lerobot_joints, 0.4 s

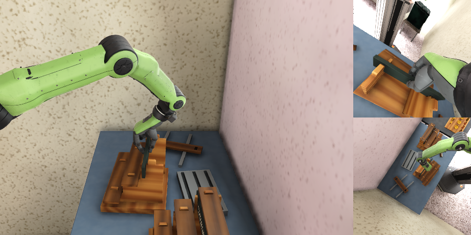R joints -60 138 70 70 35, 467 -398 189, 4 -5 -100, -37 93 -7, 6, tips 16 34 124, 24 54 125, 7 54 125, -10 43 55. Torso joints 686. Base. Camera -413 -843 800, 84 32 -44, 37 -93 4
{"j1.pos": -60.4, "j2.pos": 138.2, "j3.pos": 70.2, "j4.pos": 70.4, "j5.pos": 34.8, "grip.pos": 6, "thumb_x.pos": 16.0, "thumb_y.pos": 33.5, "thumb_z.pos": 123.5, "index_x.pos": 23.7, "index_y.pos": 54.3, "index_z.pos": 124.8, "middle_x.pos": 7.5, "middle_y.pos": 54.3, "middle_z.pos": 125.1, "ring_x.pos": -9.9, "ring_y.pos": 43.2, "ring_z.pos": 55.3, "t1.pos": 686.0, "forward.pos": 0.0, "left.pos": 0.0, "turn_left.pos": 0.0}

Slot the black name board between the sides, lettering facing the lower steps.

{"j1.pos": -61.1, "j2.pos": 138.2, "j3.pos": 70.2, "j4.pos": 69.8, "j5.pos": 34.6, "grip.pos": 0, "thumb_x.pos": 17.9, "thumb_y.pos": 55.4, "thumb_z.pos": 115.1, "index_x.pos": 21.6, "index_y.pos": 44.9, "index_z.pos": 121.1, "middle_x.pos": 6.3, "middle_y.pos": 46.8, "middle_z.pos": 121.7, "ring_x.pos": -9.9, "ring_y.pos": 42.7, "ring_z.pos": 55.7, "t1.pos": 685.7, "forward.pos": -0.1, "left.pos": 0.0, "turn_left.pos": 0.0}
